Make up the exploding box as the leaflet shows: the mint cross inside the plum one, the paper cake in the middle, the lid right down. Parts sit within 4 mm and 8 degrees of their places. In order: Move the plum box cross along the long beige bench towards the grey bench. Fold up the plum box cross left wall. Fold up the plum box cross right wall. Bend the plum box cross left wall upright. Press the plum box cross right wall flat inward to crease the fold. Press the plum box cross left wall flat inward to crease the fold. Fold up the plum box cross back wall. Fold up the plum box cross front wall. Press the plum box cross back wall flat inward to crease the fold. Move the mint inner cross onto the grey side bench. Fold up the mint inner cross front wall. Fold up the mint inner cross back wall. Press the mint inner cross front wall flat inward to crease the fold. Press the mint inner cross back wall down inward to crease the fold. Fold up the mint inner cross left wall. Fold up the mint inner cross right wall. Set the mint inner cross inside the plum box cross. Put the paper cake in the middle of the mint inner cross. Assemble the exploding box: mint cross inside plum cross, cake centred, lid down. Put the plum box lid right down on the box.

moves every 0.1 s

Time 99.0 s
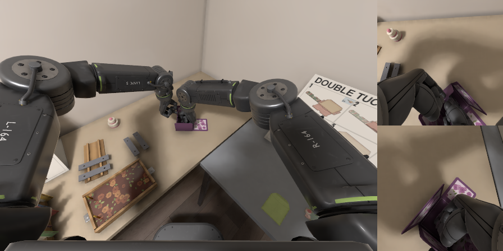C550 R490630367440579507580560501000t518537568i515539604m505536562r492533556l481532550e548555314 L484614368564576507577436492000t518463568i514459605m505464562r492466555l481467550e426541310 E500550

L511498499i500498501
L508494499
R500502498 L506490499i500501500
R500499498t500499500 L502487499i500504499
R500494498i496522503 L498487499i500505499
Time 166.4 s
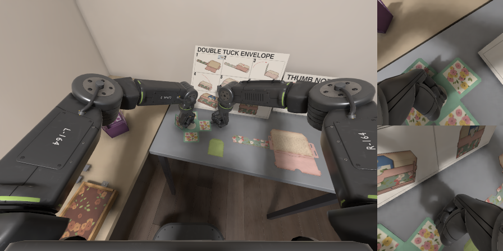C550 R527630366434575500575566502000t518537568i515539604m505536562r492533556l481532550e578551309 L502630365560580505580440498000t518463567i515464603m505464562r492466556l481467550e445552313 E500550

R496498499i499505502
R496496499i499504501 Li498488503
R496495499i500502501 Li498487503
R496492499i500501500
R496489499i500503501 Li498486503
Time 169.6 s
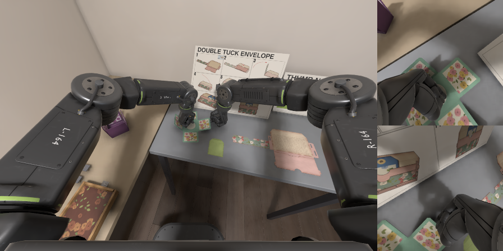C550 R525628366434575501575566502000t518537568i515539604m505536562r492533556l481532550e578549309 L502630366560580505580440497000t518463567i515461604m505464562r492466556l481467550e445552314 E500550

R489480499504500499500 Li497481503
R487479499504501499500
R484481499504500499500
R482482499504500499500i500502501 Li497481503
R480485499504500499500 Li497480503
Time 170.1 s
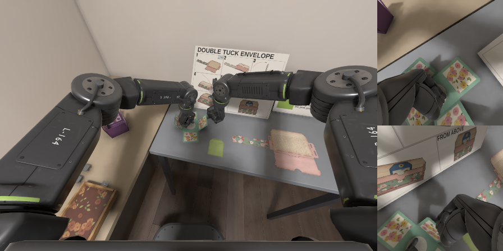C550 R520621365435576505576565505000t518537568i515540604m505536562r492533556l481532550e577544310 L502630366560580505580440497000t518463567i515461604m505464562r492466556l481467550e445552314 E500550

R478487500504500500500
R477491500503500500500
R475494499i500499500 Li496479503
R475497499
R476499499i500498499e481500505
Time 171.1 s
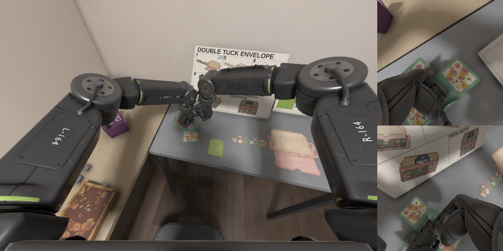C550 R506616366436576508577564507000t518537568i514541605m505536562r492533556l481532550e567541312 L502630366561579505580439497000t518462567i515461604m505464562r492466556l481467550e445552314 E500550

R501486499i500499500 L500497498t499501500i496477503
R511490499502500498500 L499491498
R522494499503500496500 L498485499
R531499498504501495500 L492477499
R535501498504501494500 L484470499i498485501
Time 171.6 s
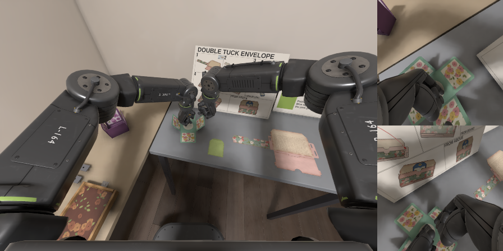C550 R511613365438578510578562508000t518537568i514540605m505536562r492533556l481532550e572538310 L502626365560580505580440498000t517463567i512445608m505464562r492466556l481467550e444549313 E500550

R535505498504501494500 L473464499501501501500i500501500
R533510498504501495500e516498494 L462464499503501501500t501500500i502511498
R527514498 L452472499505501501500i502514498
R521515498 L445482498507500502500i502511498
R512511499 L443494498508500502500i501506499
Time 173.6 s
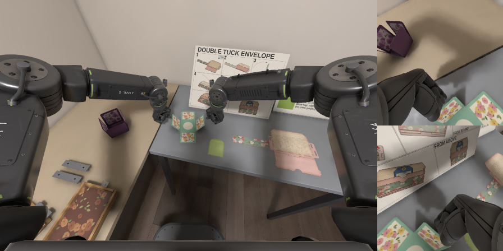C550 R520621365443581514582557510000t518537568i514540605m505536562r492533556l481532550e576540309 L475621365557581514582444490000t518464568i515463603m505464562r492466556l481467550e420540308 E500550

R489498498 L511498498i500499500
R490496498 L510496499
R490494499 L510494499
R489493499 L510493499i500499500
R489493499 L511493499
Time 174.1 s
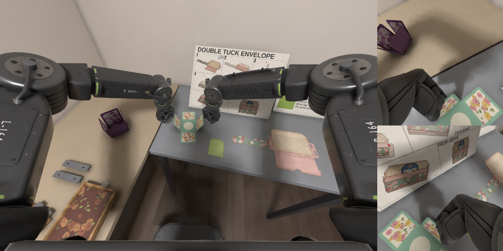C550 R516619365442581514582557510000t518537568i514540605m505536562r492533556l481532550e573540310 L479619365557581514582444490000t518464568i515463603m505464562r492466556l481467550e423539309 E500550

R489493499 L511494499
R489494499 L511494499
R489495499 L511495499
R488496499 L512496499
R488497499 L512497498
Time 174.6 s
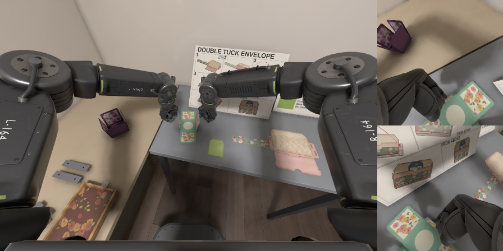C550 R511617365442581514582557510000t518537568i514540605m505536562r492533556l481532550e570539311 L483617365557581514582444490000t518464568i515463603m505464562r492466556l481467550e426538309 E500550

R489497499 L512498498
L513500498
R498499499 L515501499
R502500499 L517503499
R505500499 L517505499
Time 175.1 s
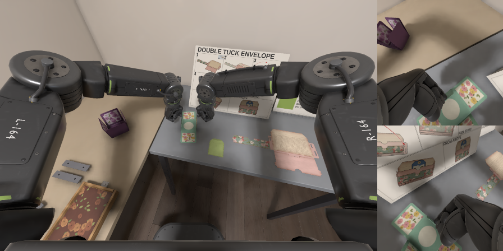C550 R510617365442581514582557510000t518537568i514540605m505536562r492533556l481532550e568539311 L489618365557581514582444490000t518464568i515463603m505464562r492466556l481467550e430539311 E500550

R505500499e501497499 L516507498
R505500499e501497499 L515508499
R505500499e501500500 L514509499
R506500499e502501500 L512509499
R508502499 L511510499i499498501e510515503
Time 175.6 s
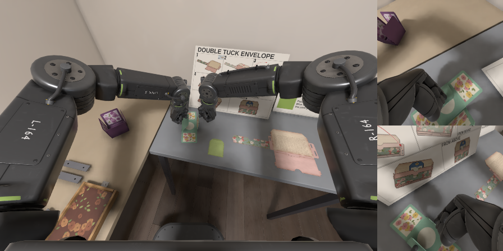C550 R512618365442580514582557510000t518537568i514540605m505536562r492533556l481532550e569539311 L494621365557581514582444490000t518464568i515463603m505464562r492466556l481467550e435542312 E500550

R510503498 L510511498e508518503
R511504498 L508512499i499497501
R511504499 L506513499i499496501
R510504499 L505513499i499496501
R509504499 L504513498
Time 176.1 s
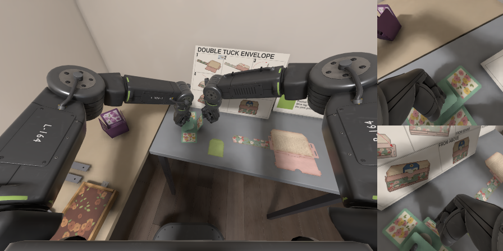C550 R516619365442580514582557510000t518537568i514540605m505536562r492533556l481532550e572539310 L497626365557581514582444490000t518464568i515461604m505464562r492466556l481467550e438547313 E500550

R506503499 L502509499i499496501
L501505499i499495501
hold
hold
Li499495502
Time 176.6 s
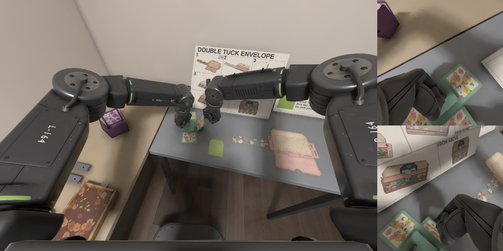C550 R517620365442580514582557510000t518537568i514540605m505536562r492533556l481532550e573539310 L498628365557581514582444490000t518463568i515461604m505464562r492466556l481467550e439549313 E500550

Li499494502
hold
Li499496501
L500499499
L502497499
L503493499500501500500i499495501
L500489499i499495501
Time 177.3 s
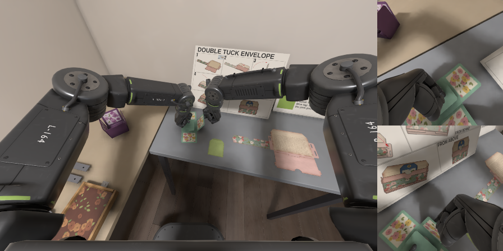C550 R517620365442581514582557510000t518537568i514540605m505536562r492533556l481532550e573539310 L498627365557581514582444490000t518463568i514456606m505464562r492466556l481467550e439548313 E500550

L495485499i499498501
L489484499i500503500
R501499498 L485484499
R506501498 L481487499i500502499
R512503499 L478489499i500503499
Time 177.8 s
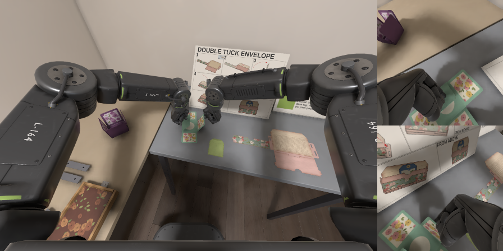C550 R518620364442580514582557510000t518537568i514540605m505536562r492533556l481532550e574539310 L494622365557581514582444489000t518463568i514459605m505464562r492466556l481467550e435545312 E500550

R515503499 L475494499500500498500i500501500
R515502499 L473499499500500496500
R513500498 L475507499500501494500
R511500499 L478513499500501494500
L485516499500501495500
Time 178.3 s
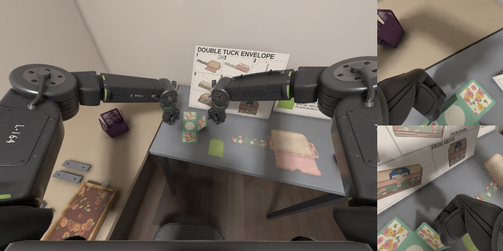C550 R523621364442580514582557510000t518537568i514540605m505536562r492533556l481532550e578540308 L485623365562577514578439489000t518463568i514460605m505464562r492466556l481467550e425545310 E500550

L491516499500501496500
L496511500
hold
hold
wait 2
R499499498500501500500 L506501499
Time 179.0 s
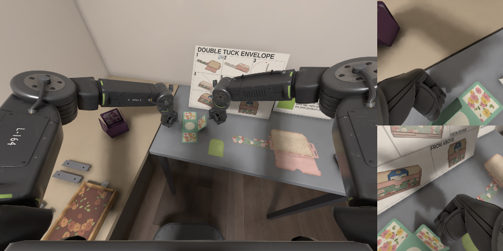C550 R524621365442580514582557510000t518537568i514540605m505536562r492533556l481532550e578540308 L483627365564576513577437488000t518463568i514460605m505464562r492466556l481467550e422548309 E500550

R498499498 L511502499500501500500
R494499498 L514502499
R491499498 L512501499
R490498498 L507500499
R490497499
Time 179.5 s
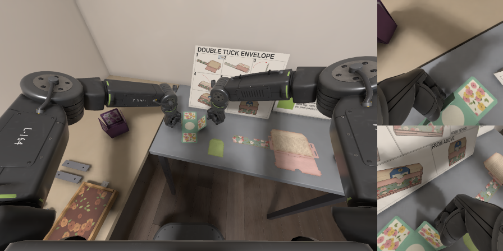C550 R521621364443581515582557509000t518537568i514540605m505536562r492533556l481532550e577540309 L487627365564576513577437488000t518463568i514460605m505464562r492466556l481467550e426549310 E500550

R490495499
R490494499
R489493499
R489493499
R489494499
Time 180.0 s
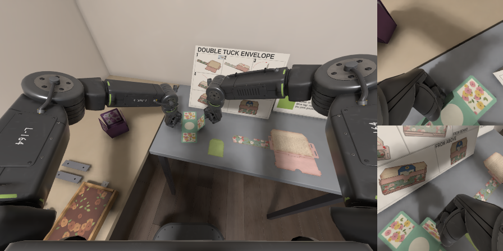C550 R517619364443581515582557509000t518537568i514540605m505536562r492533556l481532550e574539309 L487627365564576513577437488000t518463568i514460605m505464562r492466556l481467550e426549310 E500550

R489494499
R488495499e488497503
R488495499
R488496499
R488498499
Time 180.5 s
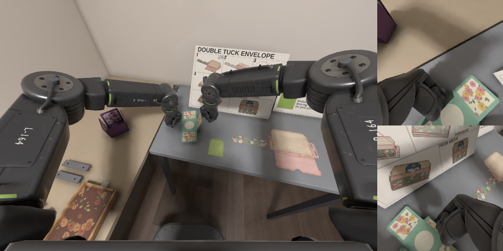C550 R513617364443581515582557509000t518537568i514540605m505536562r492533556l481532550e571538310 L487627365564576513577437488000t518463568i514460605m505464562r492466556l481467550e426549310 E500550

R486500499
R484502500
R483504500
R483505499
R485506499
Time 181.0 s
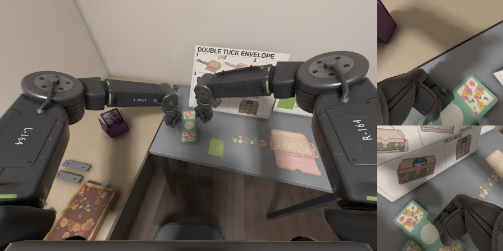C550 R507618365443581515582557509000t518537568i514540605m505536562r492533556l481532550e566539311 L487627365564576513577437488000t518463568i514460605m505464562r492466556l481467550e426549310 E500550

R485507499
R487509499
R487509499
R489510499e491515503
R490511499e491516503
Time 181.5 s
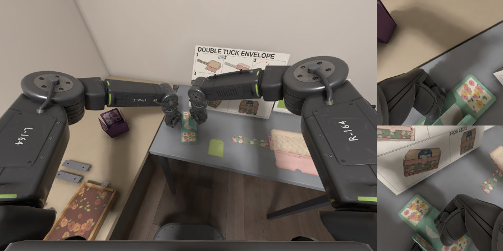C550 R502621365443581515582557509000t518537568i514540605m505536562r492533556l481532550e561542313 L487627365564576513577437488000t518463568i514460605m505464562r492466556l481467550e426549310 E500550

R492512499e493516502
R493513499e492514502
R495513499e492513502
R497512499
R498509498
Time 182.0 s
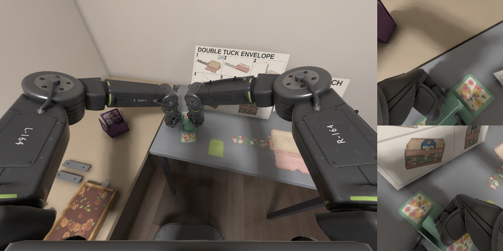C550 R499627365443581515582557509000t518537568i514540605m505536562r492533556l481532550e559548313 L487628365564576513577437488000t518463568i514460605m505464562r492466556l481467550e426549310 E500550

R499505499
hold
hold
hold
R498496499
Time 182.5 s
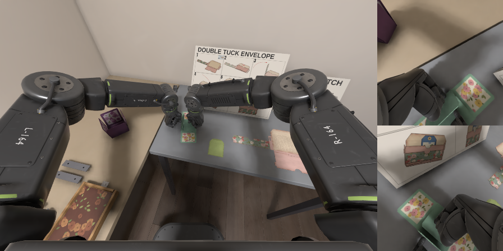C550 R499628365443581515582557509000t518537568i514540605m505536562r492533556l481532550e558549313 L487628365564576513577437488000t518463568i514460605m505464562r492466556l481467550e426549310 E500550

R497493499 L501499498500499500500
R500488499
R505485499
R511484499
R515484499500499500500 L499499499
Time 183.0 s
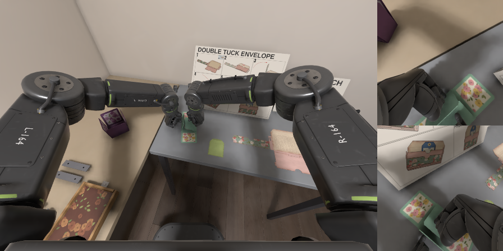C550 R499624365443581515582557509000t518537568i514540605m505536562r492533556l481532550e560546313 L488627365564576513577437488000t518463568i514460605m505464562r492466556l481467550e426549310 E500550

R519487498 L494497499500500501500
R523489499 L489494499500500502500
R526494499500500502500 L488486499500499504500
R526497499500500503500 L490479499500499505500
R523495498500500501500 L494475499500499506500
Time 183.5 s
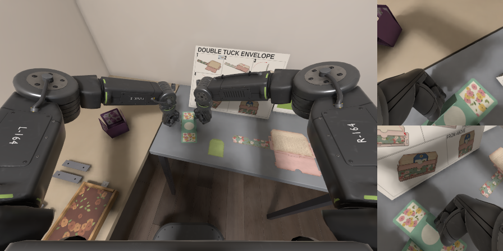C550 R508621365441580514581558510000t518537568i514540605m505536562r492533556l481532550e568544311 L484624365562577513579439489000t518463568i514460605m505464562r492466556l481467550e424546310 E500550

R518491498500500499500 L497476499500499506500
R511491499500500497500 L499483499
hold
L500496499
hold
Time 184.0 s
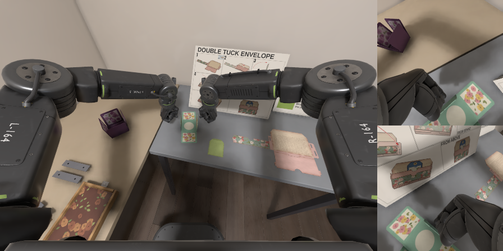C550 R512619365443581514582556510000t518537568i514540605m505536562r492533556l481532550e572542311 L483619365558581514582443490000t518463568i514460605m505464562r492466556l481467550e425542310 E500550

hold
R496497486e501495499 L506498496500499500500
R492496476500499500500e502490498 L511496493
R488496477 L517496492
R486497487 L518497492
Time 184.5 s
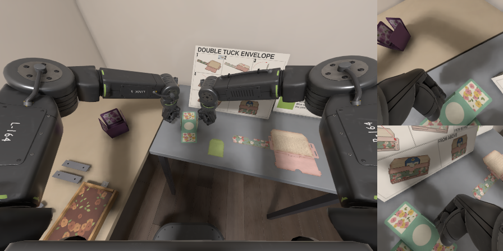C550 R511618360443581514582556510000t518537568i514540605m505536562r492533556l481532550e572540310 L486618364557581514582443490000t518463568i514460605m505464562r492466556l481467550e426542310 E500550

R489499498 L515499492
R493500506500499500500 L509500492
R497500510500495500500 L505500490500499499500
R500499511500492500500 L503499489500497498500
R500499511500488499500 L503499489500496497500
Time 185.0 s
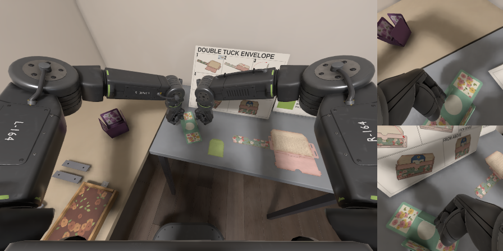C550 R508618361442581512582556513000t518537568i514540605m505536562r492533556l481532550e569541311 L490618360558580515582443491000t518463568i514460605m505464562r492466556l481467550e428541310 E500550

R500499511501486499500 L503500489500496496500e497498499
R498499512501484498500 L504500490501496495500
R497499511501484498500 L504500490501496495500
R496499511501484498500 L505499490501496495500
R495499510501484499500 L506500491500496496500
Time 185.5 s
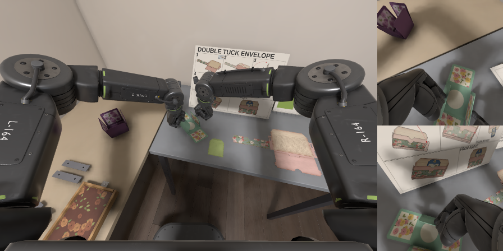C550 R507618366443582500579554530000t518537568i514540605m505536562r492533556l481532550e567543312 L492617357561577519578438495000t518463568i514460605m505464562r492466556l481467550e426540310 E500550

R494499509501484499500 L507500491500496496500
R493499508501484499500 L508500492500496496500
R492499507501484498500 L508500492500496495500
R491499506501484498500 L508500493501496495500
R490499505501484499500e486503503 L509500494501496495500
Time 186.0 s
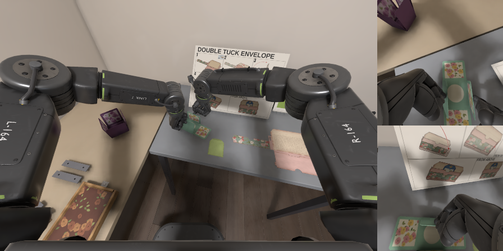C550 R504617369446583489571552547000t518537568i514540605m505536562r492533556l481532550e564545312 L495618354565573523575434500000t518463568i514460605m505464562r492466556l481467550e425540310 E500550

R490499504501484499500e488504502 L509499494501496496500
R489499503501484499500e487504502 L510500495501496496500
R490499502501485499500 L509500496501496496500
R492499500501489499500 L507500498
hold
